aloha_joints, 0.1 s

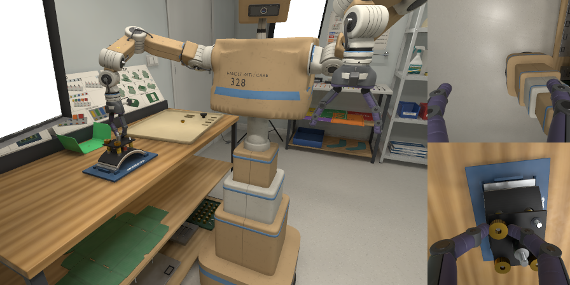R joints -49 120 30 94 -65 17 36, 358 -507 125, 0 0 -100, 14 99 0, 20, tips 0 -19 145, 0 18 146. L joints 143 35 -134 101 -74 38 -125, 389 332 285, 0 0 -100, 0 -100 0, 126, tips 0 75 146, 0 -74 147. Torso joints 504. Base. Camera 1069 297 485, -83 -41 -38, -44 90 -2
[2.498, 0.615, -2.332, 1.757, -1.295, 0.662, -2.188, 1.00, 0.000, 0.075, 0.146, 0.000, -0.074, 0.147, -0.848, 2.094, 0.527, 1.637, -1.137, 0.302, 0.622, 0.16, 0.000, -0.019, 0.145, 0.000, 0.018, 0.146, 0.504, 0.000, 0.000, 0.000]

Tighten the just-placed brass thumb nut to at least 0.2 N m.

[2.496, 0.615, -2.332, 1.757, -1.294, 0.660, -2.187, 1.00, 0.000, 0.075, 0.146, 0.000, -0.074, 0.147, -0.832, 2.106, 0.488, 1.647, -1.110, 0.310, 0.128, 0.19, 0.000, -0.021, 0.145, 0.000, 0.019, 0.145, 0.505, 0.000, 0.000, 0.000]
